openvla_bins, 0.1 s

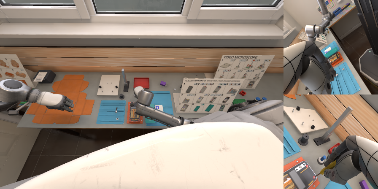R -28 22 802, 2 45 89, -37 -83 42, 4, tips 17 38 134, 26 59 135, 8 58 135, -11 38 70. L -407 88 591, 17 49 85, -99 9 15, 0, tips 23 -48 87, 19 -52 135, 6 -47 80, -11 -44 71. Base. Head -18 60. Camera 829, 0 -50 -87

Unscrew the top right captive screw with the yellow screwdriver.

128 129 129 128 128 128 0 128 128 128 128 128 128 128 128 128 128 128 128 128 128 128 128 128 128 0 128 128 128 128 128 128 128 128 128 128 128 128 128 128 128 128 128
